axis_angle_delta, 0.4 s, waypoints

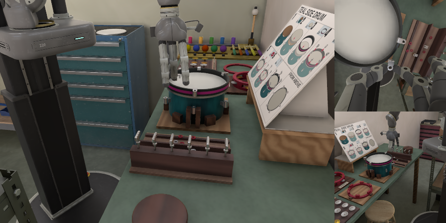R 441 259 196, 9 -2 -100, 70 -71 8, 9, tips 0 -18 176, 30 101 173, 0 15 178, -30 100 174. Base. Camera 954 -342 468, -59 65 -47, 75 66 -2

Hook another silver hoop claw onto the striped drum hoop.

position: -5.0 0.9 -1.2; rotation: 0.00 0.00 1.00 23.1; gripper: 0.0; thumb: 0.0 0.4 -0.1; index: 0.0 0.0 0.0; middle: 0.0 -0.6 -0.2; ring: 0.0 0.0 0.0
base: 0.0 0.0 0.0
